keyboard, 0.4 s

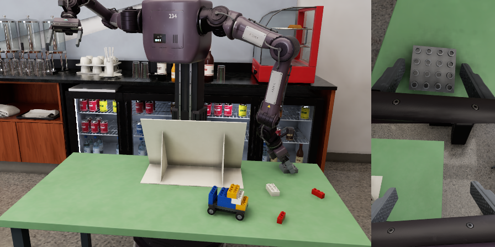R -529 87 1462, -1 75 -66, -100 -4 -2, 110. L 465 613 1349, 54 84 5, 9 1 -100, 83. Base. Camera 633, 0 29 96, 100 -1 0

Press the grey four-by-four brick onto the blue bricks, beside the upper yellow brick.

L> x31
